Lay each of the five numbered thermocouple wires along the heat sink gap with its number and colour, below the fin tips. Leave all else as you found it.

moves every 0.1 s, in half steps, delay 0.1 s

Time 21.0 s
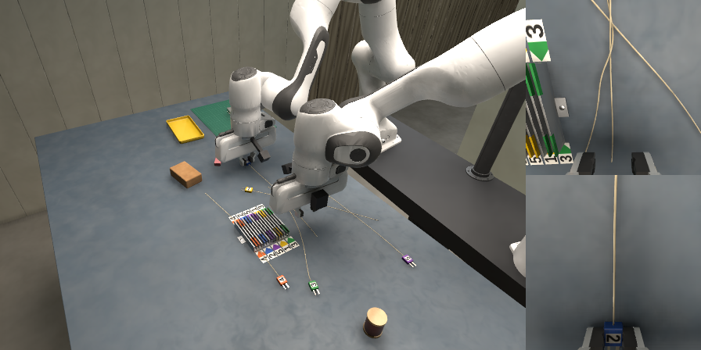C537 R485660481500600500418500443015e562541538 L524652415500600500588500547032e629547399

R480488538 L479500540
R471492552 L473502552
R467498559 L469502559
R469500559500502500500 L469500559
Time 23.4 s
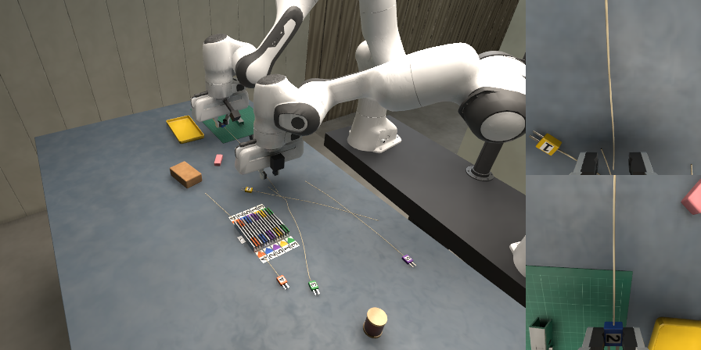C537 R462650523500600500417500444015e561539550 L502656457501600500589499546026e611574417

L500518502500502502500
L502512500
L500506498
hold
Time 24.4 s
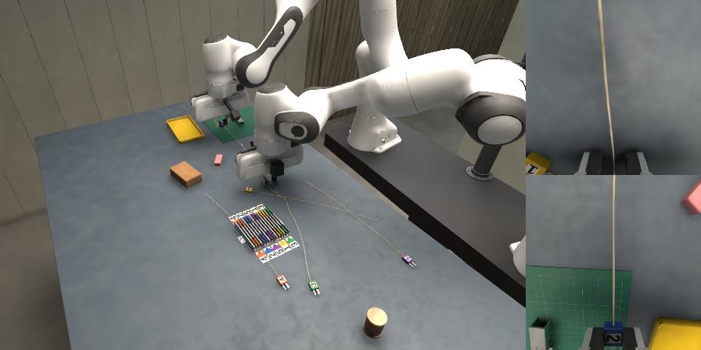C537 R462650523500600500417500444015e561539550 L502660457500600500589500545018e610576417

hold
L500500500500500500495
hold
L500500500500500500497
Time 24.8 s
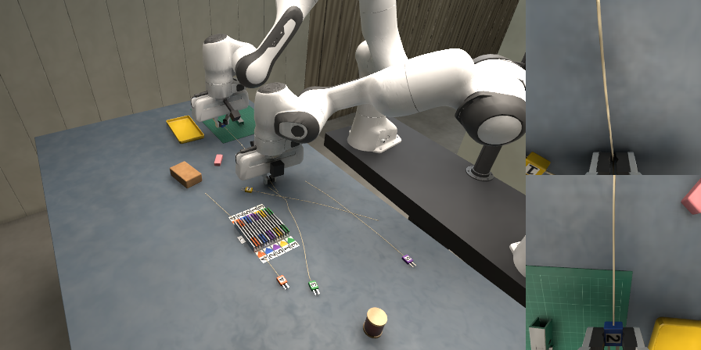C537 R462650523500600500417500444015e561539550 L502660457500600500589500545005e610576417

hold
hold
R500498500 L500492500
R500494500 L500478500
R502490489 L502458489500498500500
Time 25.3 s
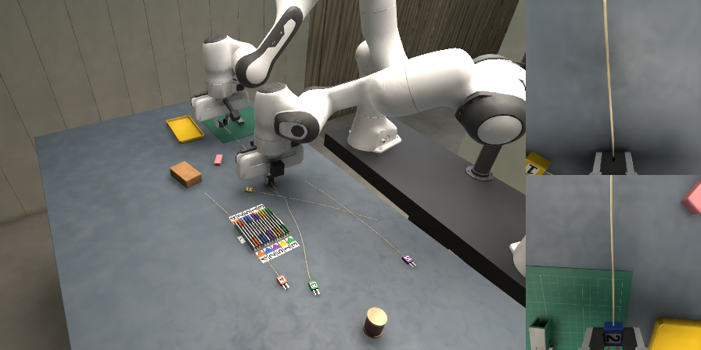C537 R462650523500600500417500444015e561539551 L502660457500600500589500545000e611575417

R502486475500502500500 L504442472500494500500
R504488450500504500500 L507444443500492500500
R507492426500504500500 L511464419500492498500
R511498409500504500500 L513484402500494498500
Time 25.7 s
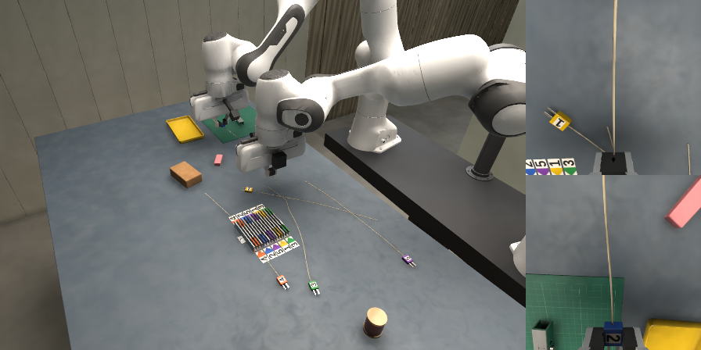C537 R463647517500600500416500445015e562539549 L503649451499600500588501548000e614568413

R510500403 L512496396500494500500
R509498401 L512498396500496500500
R509500401 L512500394e515476470
R511500401 L512500394
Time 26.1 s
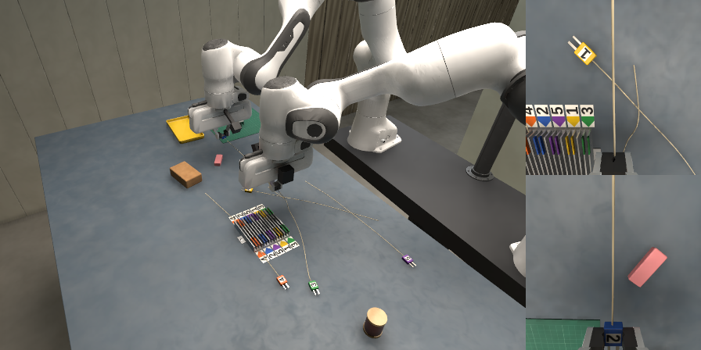C537 R465647496500600500415500447015e560541543 L506647429499600500586500551000e618560405

R511500401 L512500394
R511500399 L511502392
R509502401 L512500394
R509502401500502502500 L512500394
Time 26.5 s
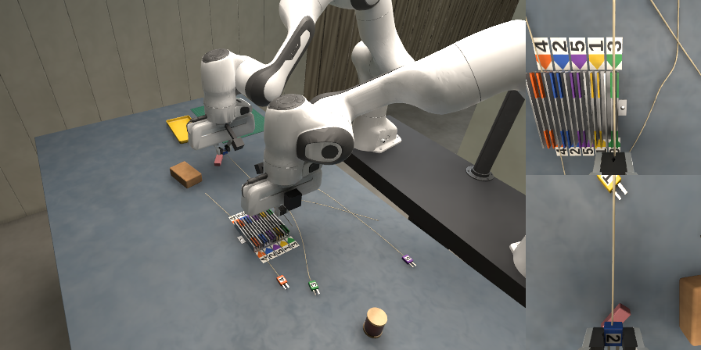C537 R468647473500600500415500447015e557546535 L508647407500600500586500551000e621556398

R509500401 L512500394
R510506403 L512508396
R507516410 L512516405
R505526429 L508528424
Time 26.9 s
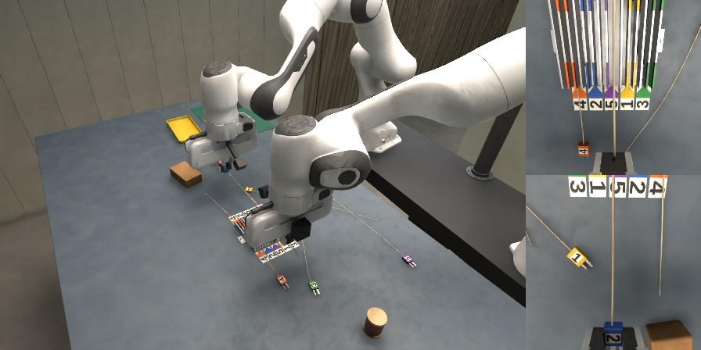C537 R471647451500600500415500447015e554553526 L511647384500600500586500551000e623555390

R503532460 L503536454
R497524486498500500500 L502530481
R496512499
L501502498
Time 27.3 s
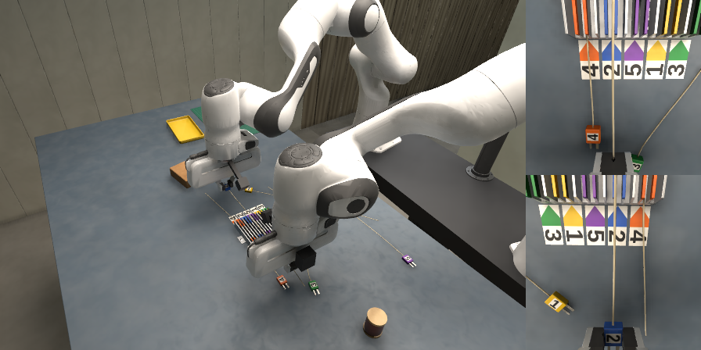C537 R472653440500600500415500447015e551560520 L512654373500600500586500551000e622557386

R497500505
hold
hold
hold
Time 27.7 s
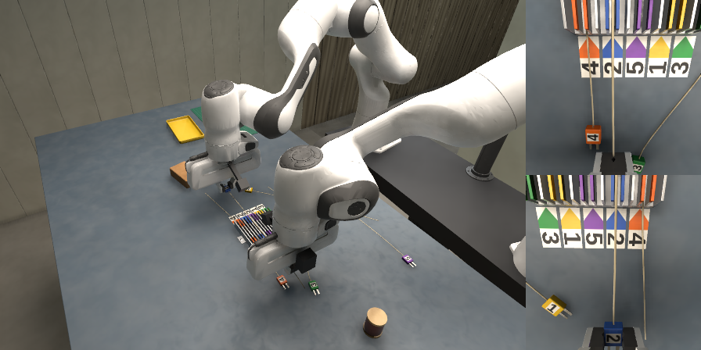C537 R472653440500600500415500447015e551561520 L512654373500600500586500552000e622557386

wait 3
R495508505 L500506500
R495516505 L500510500
R495522505 L500514500
R495524505 L500514500
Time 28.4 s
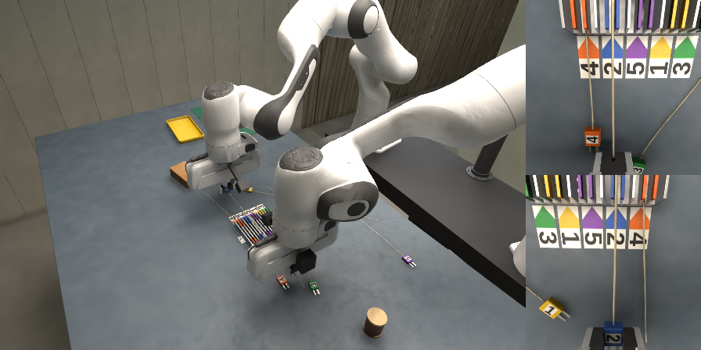C537 R472655440500600500415500447015e551561519 L512655373500600500586500552000e622558386

R497524503 L498514500
R497520503 L498512500
R497510503
L500502502
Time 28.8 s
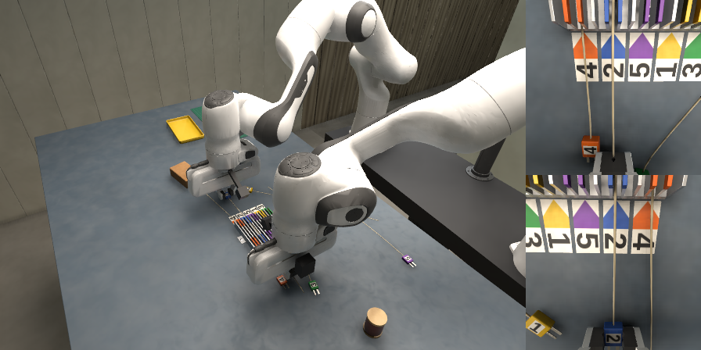C537 R472659439500600500415500447015e550563519 L512658373500600500586500552000e621559386

hold
hold
R499500504500500500517 L500500500500500500526
R499500502
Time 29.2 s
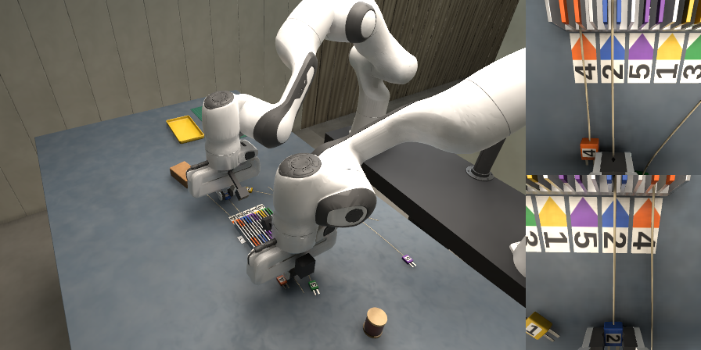C537 R472660440500600500415500447015e550563519 L512658373500600500586500552000e621559386

hold
hold
L499498502
hold
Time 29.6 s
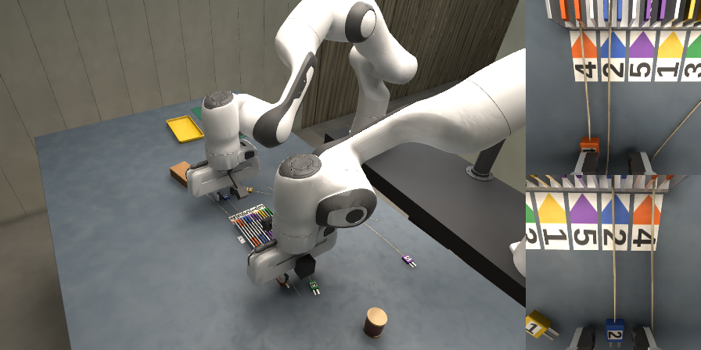C537 R472660440500600500415500447032e550563519 L512658373500600500586500552026e621559386

R500498500 L499498502
R500484500 L500488502
R502468501 L503474503
R507454502500490500500 L522462522500492500500
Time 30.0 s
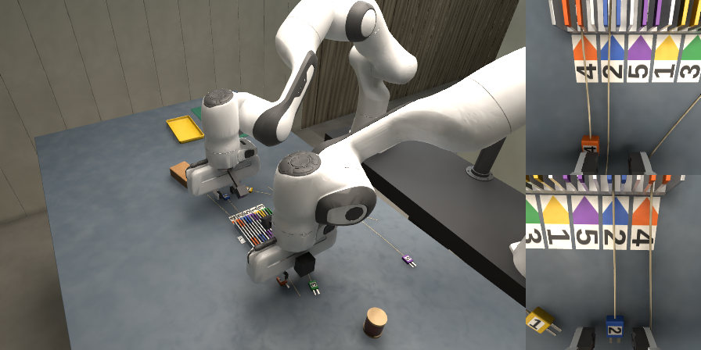C537 R472658440500600500415500447032e550563519 L512657373500600500586500552026e621558386

R514454507500480500500 L543460543500484500500
R519468510500474500500 L560472562500478500500
R523486511500470500500 L570488569500474500500
R523500511500468500500 L575500572500474498500
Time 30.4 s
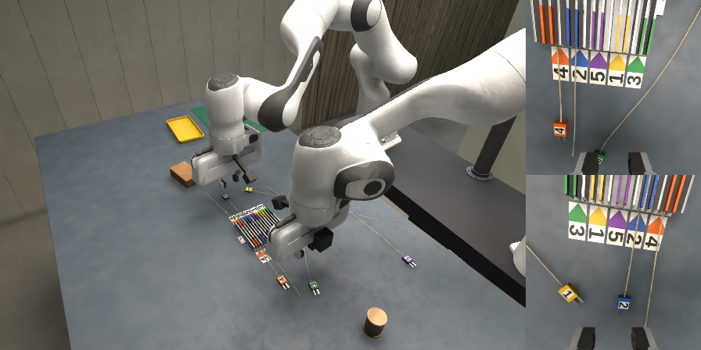C537 R475650441500600500425500434032e553557522 L522650383499600500578501563026e629549390

R524500513500468500500 L576500574500474498500
R523498511500468500500 L574500575502474500500
R523500511500466500500 L576500574501474498500
R523500511500466500500 L574500575500474498500
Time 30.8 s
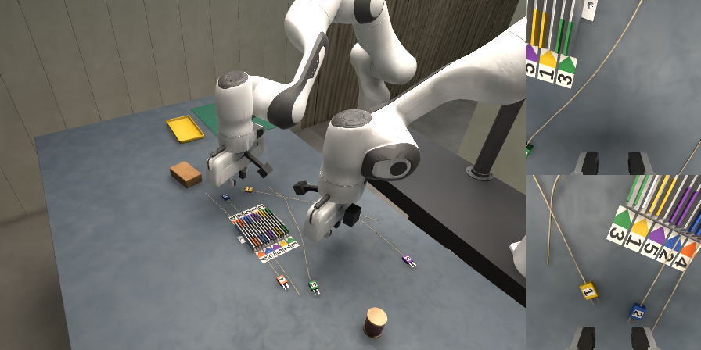C537 R480650444499600500444499417032e555553525 L539650400499600500563500577026e640539397

R524500513501468498500 L574500575500474498500
R523502511501470498500 L573502573501474498500
R521506511500472500500 L565504566502476500500
R516512506500478500500 L549512550500482500500
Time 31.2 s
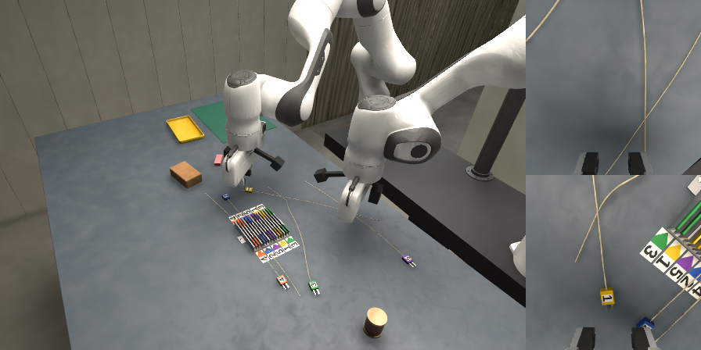C537 R485650447500600500466500406032e557550528 L555650416500600500546500589026e651533402

R510516506500486500500 L532516531500490498500
R503514503 L514512515501496498500
hold
L500500500
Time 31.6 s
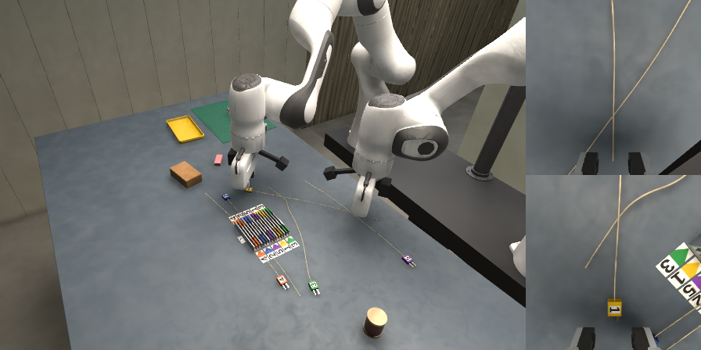C537 R487653448500600500475500403032e557549529 L561652422500600500539500592026e654532404

L500500500
R500504500 L500504500
R502518500 L500518500
R500534500 L500534500
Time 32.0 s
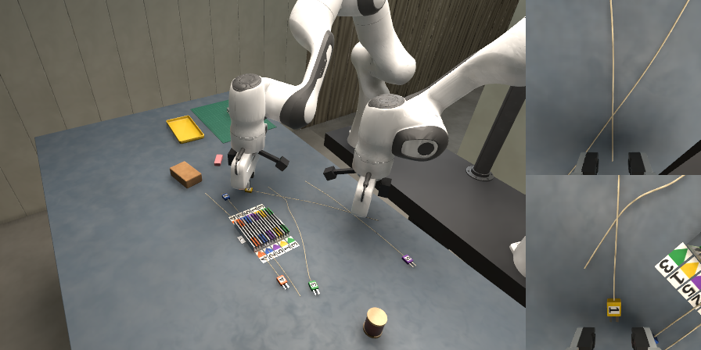C537 R487653448500600500474500403032e557549529 L561653422500600500539500592026e654532404

R500536500 L500536500
R500526500 L500526500
R500514500 L500514500
R500510500 L500510500
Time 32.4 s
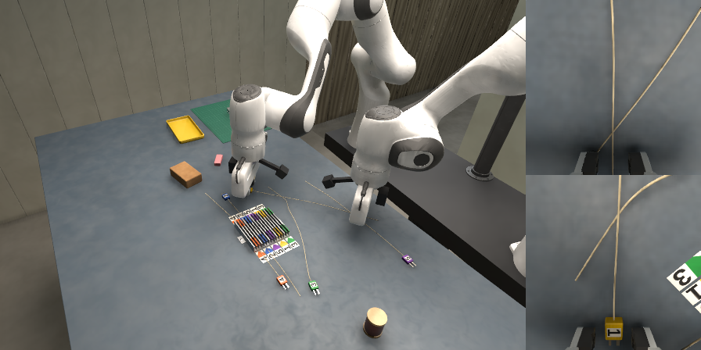C537 R488660447500600500474500403032e555552528 L561660422500600500539500592026e649534404

hold
hold
hold
R500500500500500500468
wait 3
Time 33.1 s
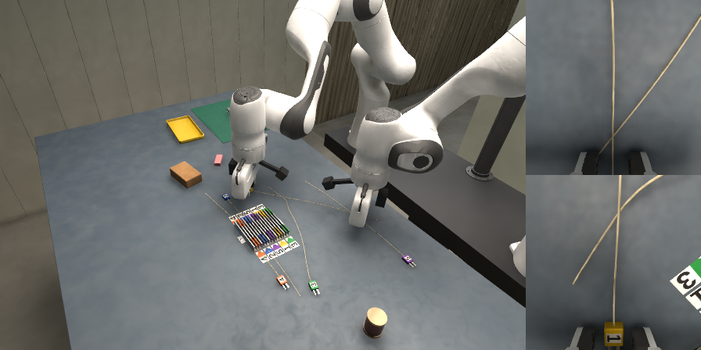C537 R487661447500600500474500403032e554552527 L561660422500600500539500592026e648535404

hold
hold
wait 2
R500494500
R500484500
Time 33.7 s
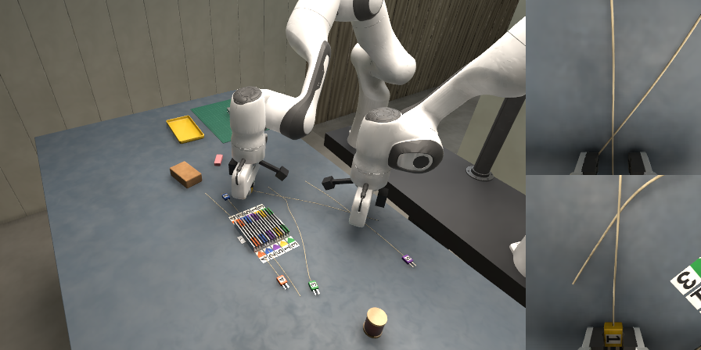C537 R487661447500600500474500403015e554552527 L561660422500600500539500592026e648535404

R500472500
R500464500
R500462500
R500466500
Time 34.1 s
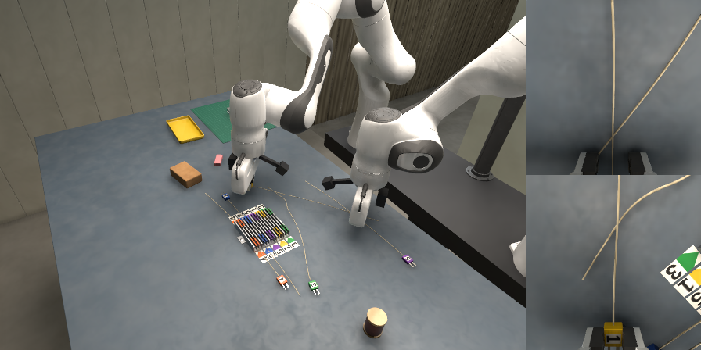C537 R487655447500600500474500403015e556550529 L561660422500600500539500592026e648535404

R500478500
R500490500
hold
R500500498
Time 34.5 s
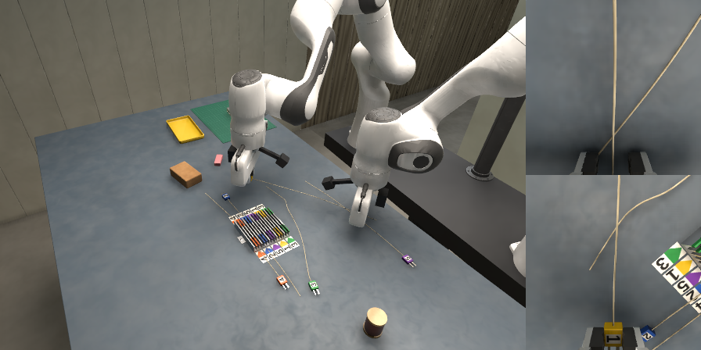C537 R487650448500600500474500403015e558548530 L561660422500600500539500592026e648535404

hold
L500500500500502500492
hold
hold
hold
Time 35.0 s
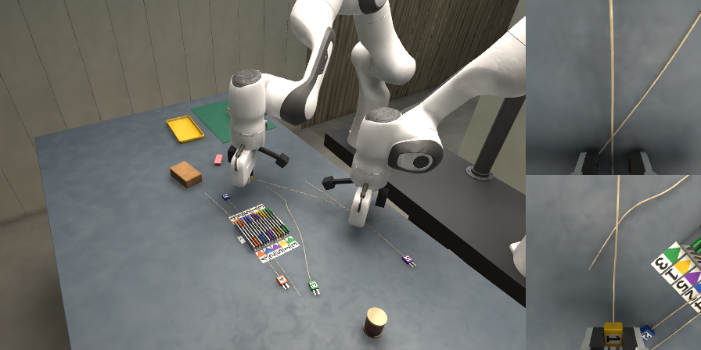C537 R487650447500600500474500403015e558548530 L561660422500600500540500592026e648535404

hold
L500500500500500500492
hold
L500500500500500500496
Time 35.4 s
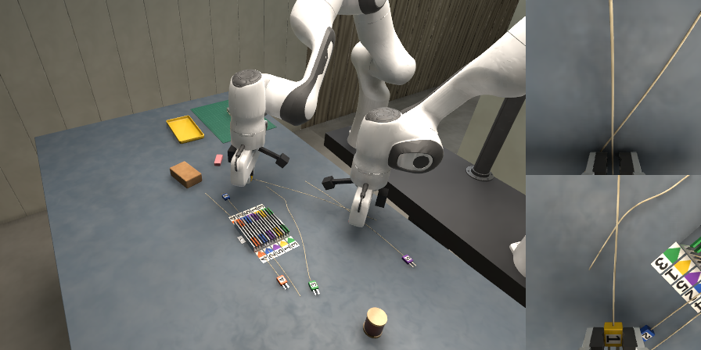C537 R487650447500600500474500403015e558548530 L561660422500600500540500592010e648535404

hold
L500500500500500500497
L500492500
R500498500 L500478500500498500500
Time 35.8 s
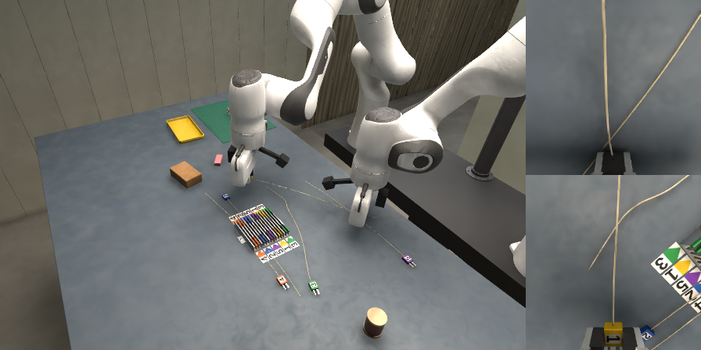C537 R487650447500600500474500403015e558548530 L561660422500600500540500592000e648535404

R497496503500506500500 L494462491500500500500
R489496505500516500500 L482452476500506500500
R481498509500522500500 L467456459500512500500
R478500511500528500500 L456472447500518500500
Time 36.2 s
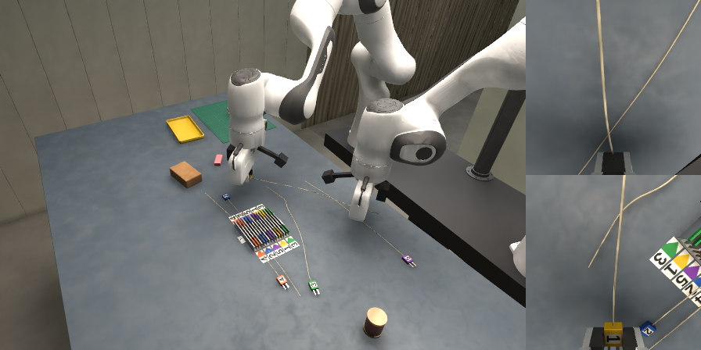C537 R486649448500600500469500405015e558548530 L559653420500600500541500591000e653533404

R477498514500532500500 L449488440500522500500
R478500511500534500500 L443498436500524500500
R478500511500534500500e502504491 L437502435500526500500
R480500511500532500500 L431502434498530500500
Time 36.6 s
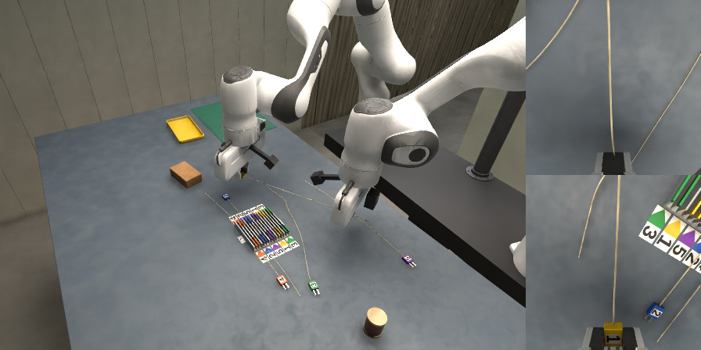C537 R482649450500600500447500415015e557549529 L548649407500600501556500583000e648535400

R484500510500532500500 L426502433498532500500
R486500510502534501500 L423502436500532500500
R487504505502532501500 L423506438500530500500
R490508502500530500500 L426510442498528500500
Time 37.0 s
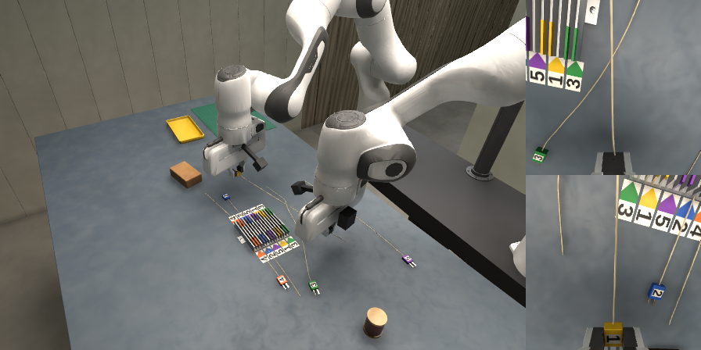C537 R479649452500600500427500431015e557549528 L532649394500600500574500567000e637542395

R493516504500524500500 L440516455498524500500
R495522503500516500500 L462526470500516502500
R497520503502508500500 L482522484500508502500
L492512492
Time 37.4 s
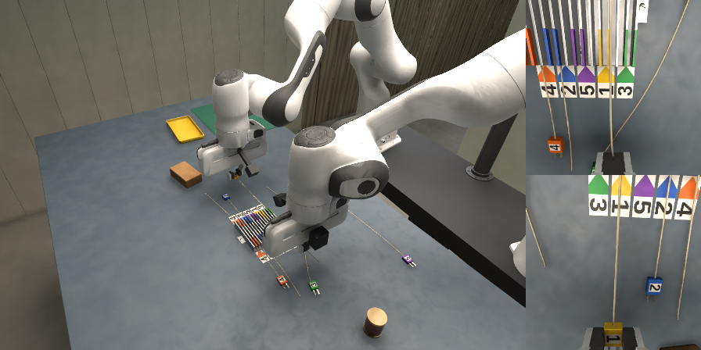C537 R477652451500600499416500446015e556551526 L519652384500600501585499552000e627551390

hold
R499500504500500502500
hold
hold
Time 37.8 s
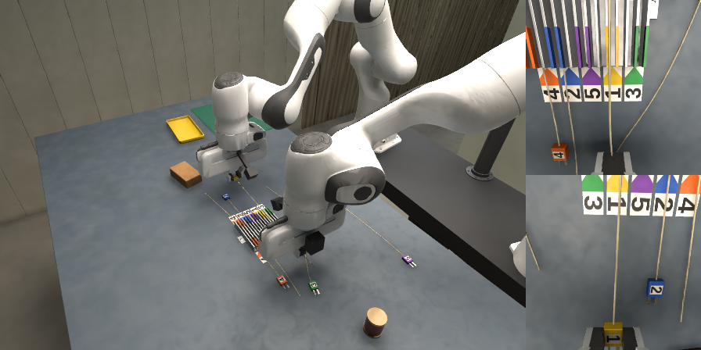C537 R477653451500600500415500447015e556552526 L518654384500600501586500551000e626552390

hold
hold
R497508505 L504508499
R499518504 L506516499
R499524504 L506522499
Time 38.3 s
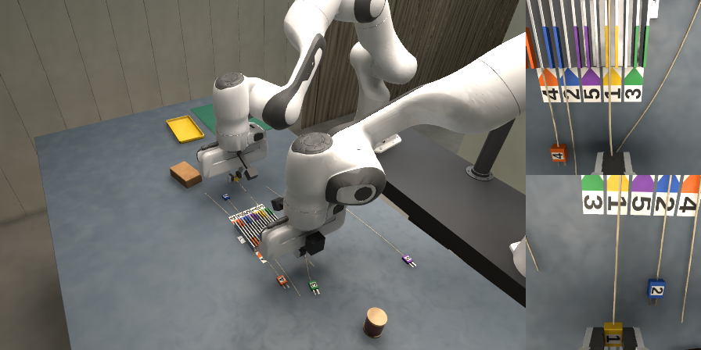C537 R477654452500600500415500447015e556552526 L518654384500600500586500551000e626552390

R499524504 L503522497
R497522505 L501520498
R499522502 L500518498
R499514502 L502514500
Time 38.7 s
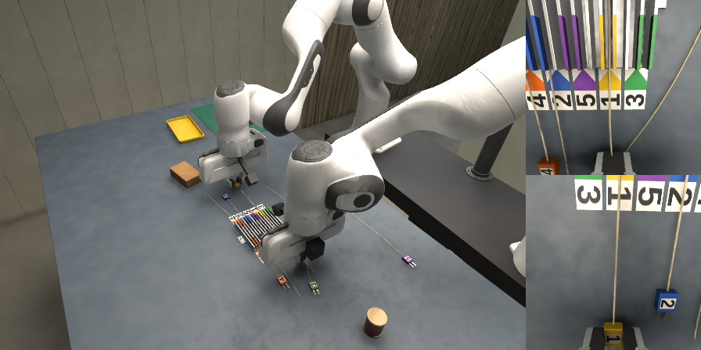C537 R478659452500600500415500447015e555553525 L518659384500600500586500551000e624553389

L502506500
hold
hold
R499500504500500500517 L502502500500500500528
hold
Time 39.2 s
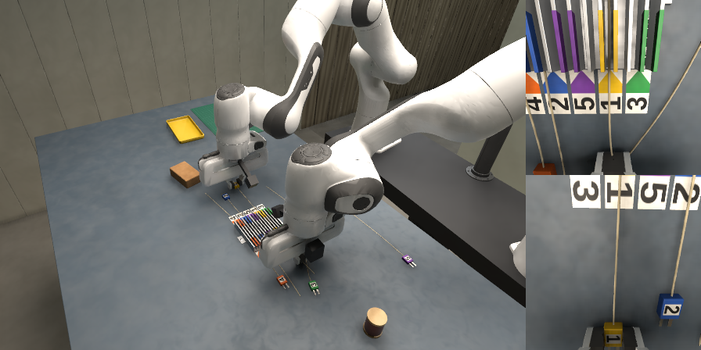C537 R478660451500600500415500447015e554554525 L518660384500600500586500551000e624554389

R497500503
L501500498
hold
hold
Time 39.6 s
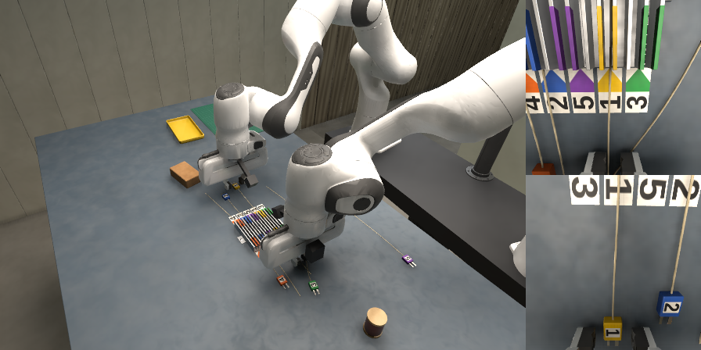C537 R477660452500600500415500447032e554554525 L518660384500600500586500551023e624554389

R502498500 L500498502
R502488500 L500488502
R503472497 L500474500
R517458492500502500500 L502460491500502500500
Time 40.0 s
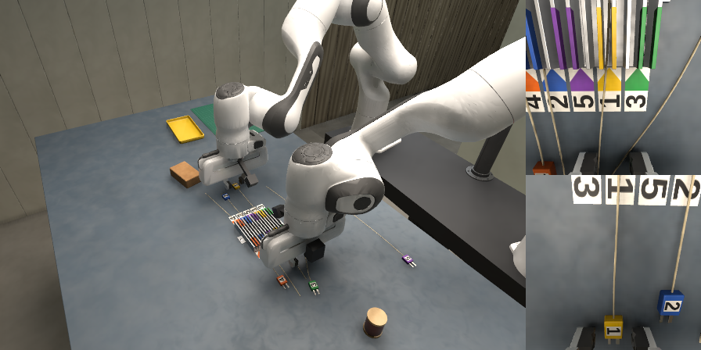C537 R477659452500600500415500447032e554554525 L518659384500600500586500551028e624553389

R535456483500504500500 L506456482500508500500
R561466473500506500500 L509466471500512500500
R578482465500508500500 L512482464500516500500
R585494461502510500500 L513494460500518500500
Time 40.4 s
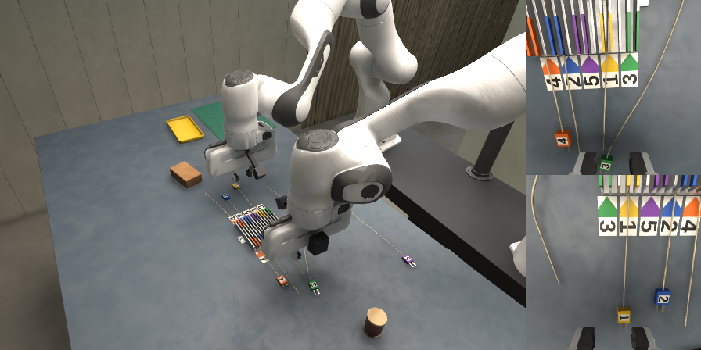C537 R485650449500600500414499450032e560548526 L520650380500600500589500546028e628550388

R585498461502510500500 L513498460500518500500
R582502464500508500500 L511504462500516500500
R573508468500506498500 L510508465500514500500e503500495
R554512477500504498500 L508512475500512500500
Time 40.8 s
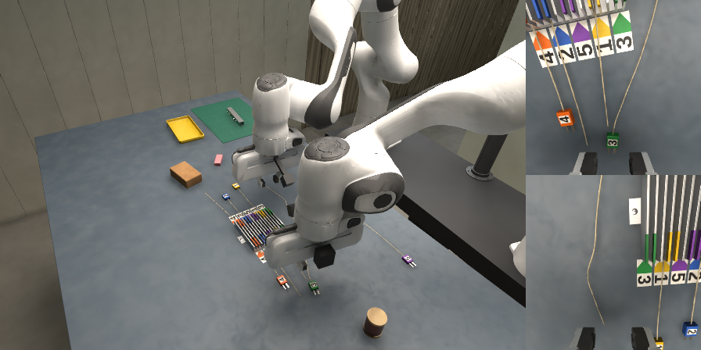C537 R503650440499600500410499456032e567544525 L522650372500600500594500534028e630549385

R534516486500504500500 L504514485500508500500
R517510492 L502510493
L501504498
hold
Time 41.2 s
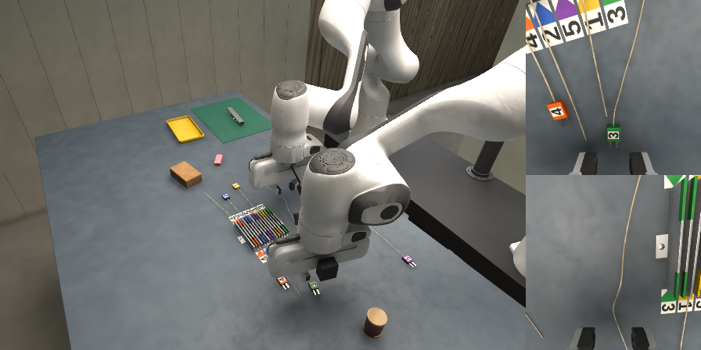C537 R512652436499600500409499459032e569544524 L524652368500600500596500528028e630549385

hold
R500518500500500500494 L500518498
R500536500 L500536500
R500540500500502498500 L500540500
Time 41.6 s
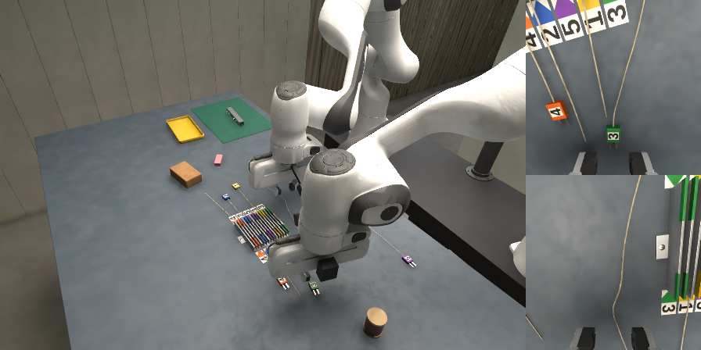C537 R512653437499600500409499459032e569545523 L524653368499600500596500528028e629550384

R500526500500502500500 L500526500
R500514500 L498514500
R500508498 L500510500
R500504500
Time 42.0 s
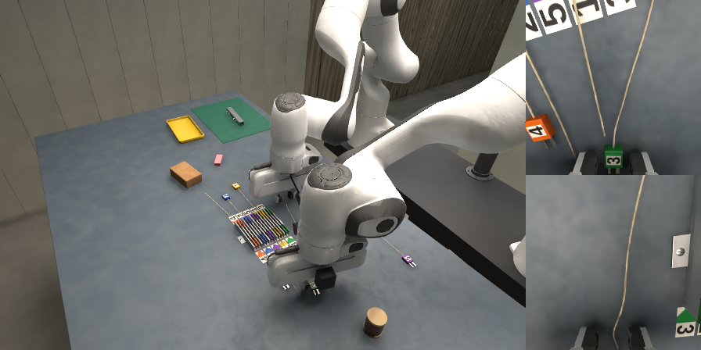C537 R512660436500600500408500460026e567547521 L523660368500600500596500528028e627552384

hold
L500500500
hold
L500500500500500500472
hold
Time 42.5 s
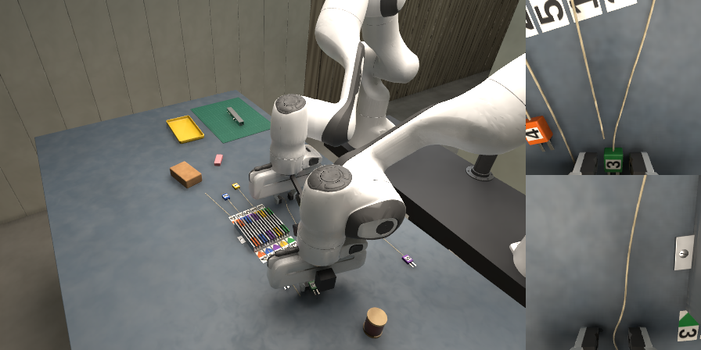C537 R512661436500600500408500460026e567547521 L524661368500600500596500528028e627553384

hold
hold
hold
hold
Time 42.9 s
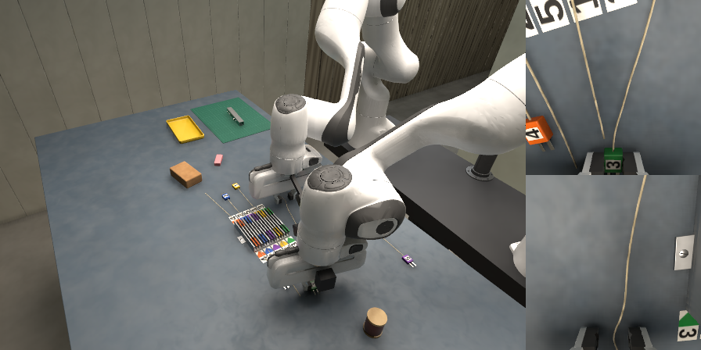C537 R512661436500600500408500460026e567547521 L524661368500600500596500528015e627552384

hold
L500490500
L500478500
L500466500
L500462500
L500464500
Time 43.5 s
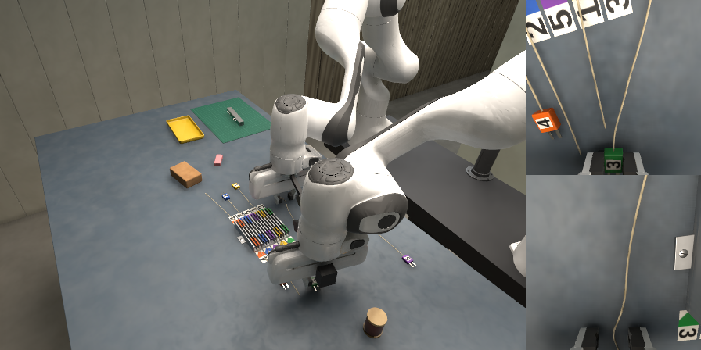C537 R512661436500600500408500460026e567547521 L524656368499600500596500528015e628551384

L500470500
L500484500
hold
hold
